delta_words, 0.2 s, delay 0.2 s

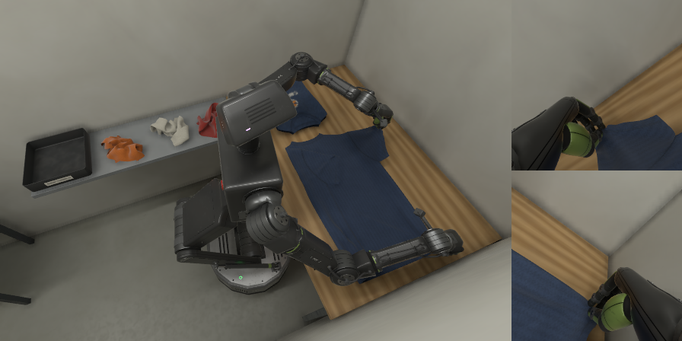R 665 976 296, 13 99 4, 96 -14 26, 0, tips 14 35 124, 21 48 125, 2 47 126, -13 47 122, -28 49 109. L 530 872 776, 14 99 6, -92 15 -37, 0, tips 16 -48 120, 24 -57 125, 4 -55 124, -12 -51 122, -28 -53 110. Base. Camera 1042, -1 84 53, 100 1 0

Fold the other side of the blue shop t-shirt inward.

R left 6 up 4 near 2 tipright 1t505535483i497480490m503491494l500501500 L left 37 up 17 near 15 tipright 1t503479488i496518492m501508496r500500500
